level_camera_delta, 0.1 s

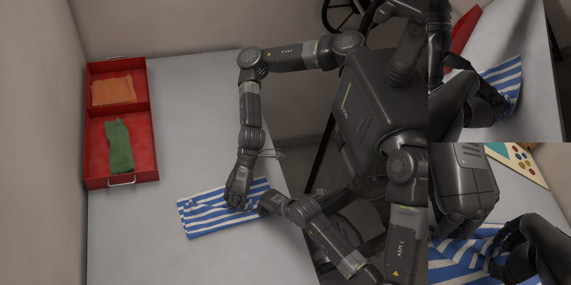R 97 1198 697, -1 100 -5, -33 -5 -94, 31, tips 13 24 124, 23 70 126, 0 70 127, -13 69 121, -28 71 109. L 191 1212 670, -8 99 10, 61 12 -78, 0, tips 14 -52 121, 23 -55 127, 2 -52 127, -13 -47 121, -28 -49 109. Base. Camera 1234, 0 79 62, 100 0 0

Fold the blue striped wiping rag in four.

R500510498500500500499t501501500i499500500m499499500r501500500l500500500 L500500500500500500500t506470480i495529486m503514492l500500500 B500500500
